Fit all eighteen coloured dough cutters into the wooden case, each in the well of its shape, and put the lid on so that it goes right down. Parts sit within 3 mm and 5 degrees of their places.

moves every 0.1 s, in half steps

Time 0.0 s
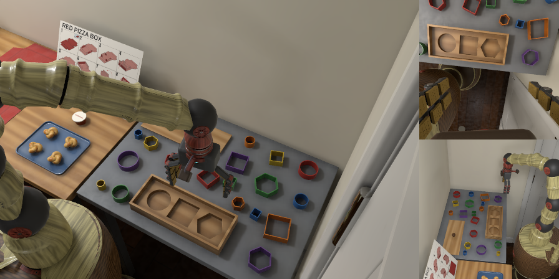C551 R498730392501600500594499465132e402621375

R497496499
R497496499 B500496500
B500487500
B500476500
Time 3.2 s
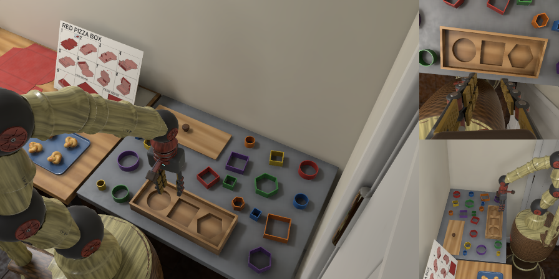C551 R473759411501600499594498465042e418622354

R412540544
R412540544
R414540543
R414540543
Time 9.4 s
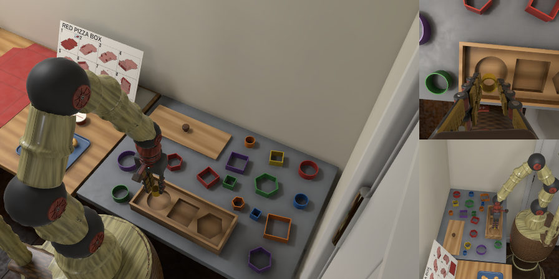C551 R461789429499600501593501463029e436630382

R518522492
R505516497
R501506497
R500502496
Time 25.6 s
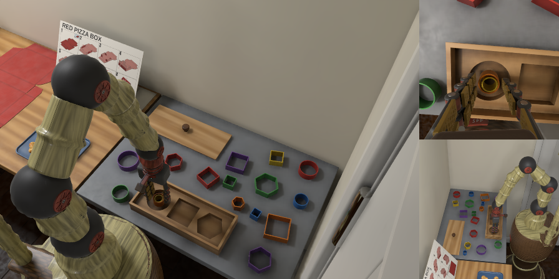C551 R461799429500600501592500462047e439635389

R520448498
R555446497
R586460498498502501515
R605480499
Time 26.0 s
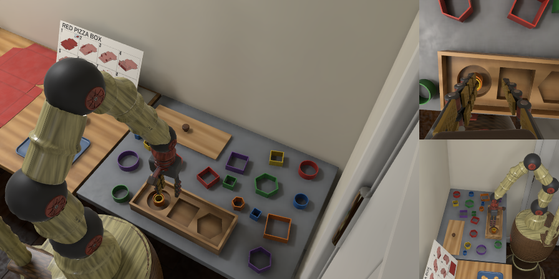C551 R473791429500600501592501461047e441632385

R609494499
R608498497499504498500
R608498497
R608498497499504498500
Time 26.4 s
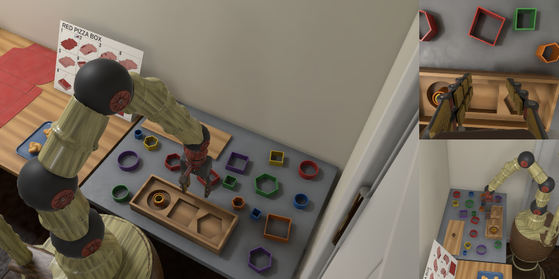C551 R497791429499600501591501460062e452635387

R608498497
R608498497
R608498497498504496500
R609498499
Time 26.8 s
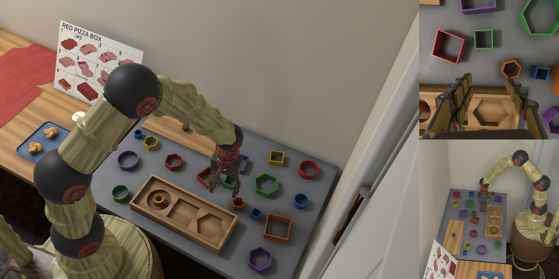C551 R520791429499600500590501457062e465640389

R606500498501502497500
R606500498501502497500
R606498498499504498500
R606498498
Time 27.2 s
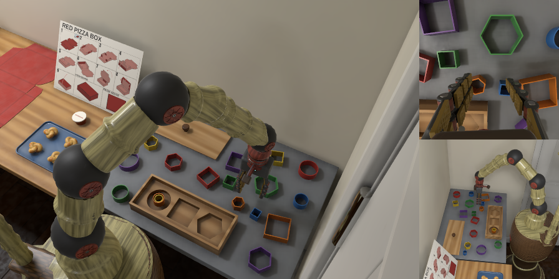C551 R544791428499600500590501456062e478646391

R606498498
R606498498501502497500
R606496498501504497500
R606498498
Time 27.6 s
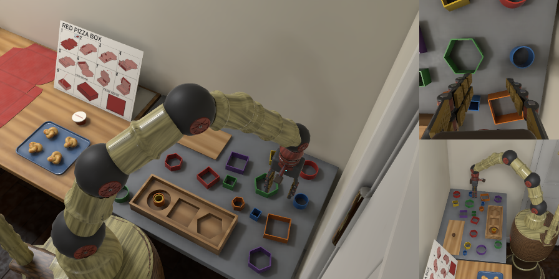C551 R567791428499600500589501454062e492655392

R600502499500502496500
R593506499
R573514501501502497500
R543524499
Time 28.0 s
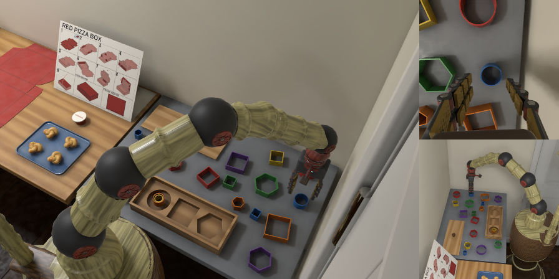C551 R586794428499600500588501453062e503667393

R515524498
hold
hold
hold
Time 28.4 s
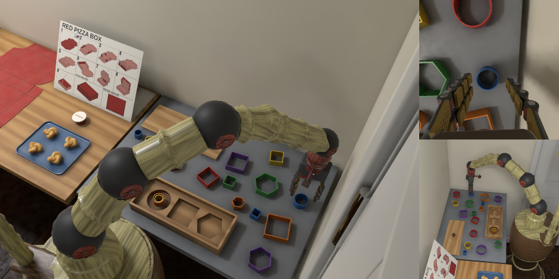C551 R587796428500600500588500453062e505669393

R497498499
hold
hold
R496496500
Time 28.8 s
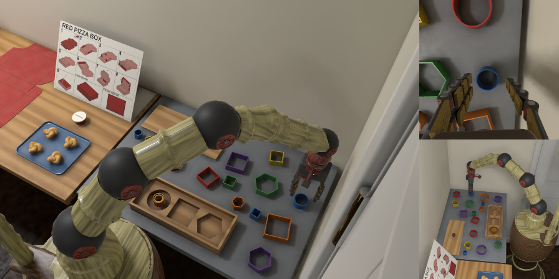C551 R587797428500600500588500453062e505670393

hold
hold
hold
R495514498
